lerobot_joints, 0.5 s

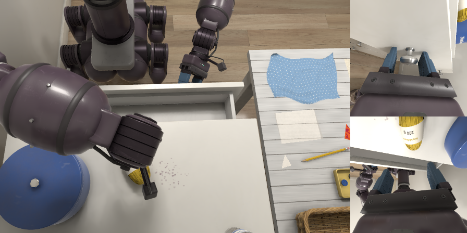R joints 138 21 -94 62 125 -96 40, 671 137 286, -24 -14 -96, 45 -89 2, 80. L joints -20 38 4 140 33 -17 48, 428 303 30, 87 -35 -35, 0 -71 71, 52. Torso joints 118. Camera 804 199 848, -31 6 -95, 5 100 5
{"right_j1.pos": 138.5, "right_j2.pos": 21.1, "right_j3.pos": -94.3, "right_j4.pos": 62.3, "right_j5.pos": 125.0, "right_j6.pos": -96.0, "right_j7.pos": 40.3, "right_grip.pos": 85, "left_j1.pos": -19.6, "left_j2.pos": 38.3, "left_j3.pos": 3.8, "left_j4.pos": 140.3, "left_j5.pos": 32.6, "left_j6.pos": -16.6, "left_j7.pos": 47.5, "left_grip.pos": 55, "t1.pos": 117.5}

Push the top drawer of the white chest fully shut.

{"right_j1.pos": 138.4, "right_j2.pos": 21.0, "right_j3.pos": -94.3, "right_j4.pos": 62.1, "right_j5.pos": 125.0, "right_j6.pos": -96.0, "right_j7.pos": 40.2, "right_grip.pos": 85, "left_j1.pos": -3.2, "left_j2.pos": 38.6, "left_j3.pos": 3.8, "left_j4.pos": 133.8, "left_j5.pos": 33.8, "left_j6.pos": -26.5, "left_j7.pos": 50.5, "left_grip.pos": 55, "t1.pos": 117.6}
